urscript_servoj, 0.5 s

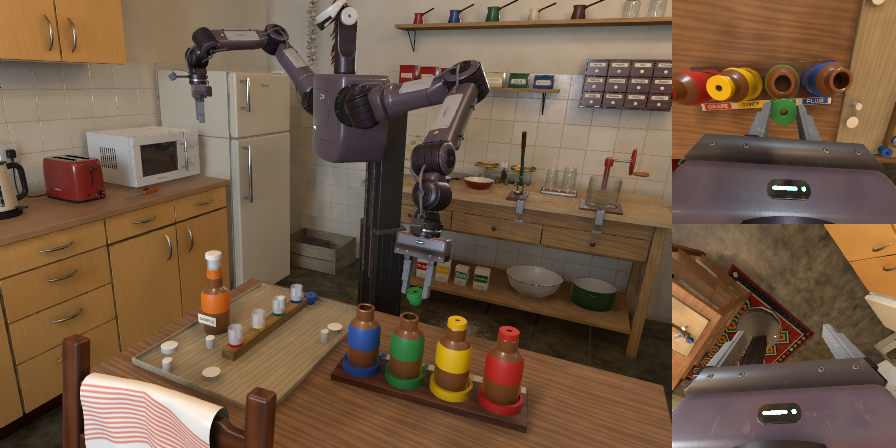R joints -26 143 29 92 -79 45 123, 488 -337 495, 0 0 -100, 0 -100 0, 110. L joints 65 131 -103 99 -42 9 -78, 128 682 213, 18 15 -97, 64 -76 1, 36. Torso joints 846. Base. Camera 613 1502 646, -33 -90 -29, -94 33 3
servoj([-0.4523, 2.4879, 0.5136, 1.6089, -1.3716, 0.7894, 2.1431]) # right
rq_move(0) # right
servoj([1.1324, 2.2827, -1.8024, 1.7206, -0.7273, 0.1584, -1.3622]) # left
rq_move(172) # left
set_torso([0.846])
set_base([0.000, 0.000, 0.0000])

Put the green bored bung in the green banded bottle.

servoj([-0.4514, 2.4871, 0.5130, 1.6094, -1.3719, 0.7890, 2.1425]) # right
servoj([1.1257, 2.2690, -1.7943, 1.6934, -0.7291, 0.1734, -1.3692]) # left
rq_move(195) # left
set_base([0.000, 0.000, 0.0001])
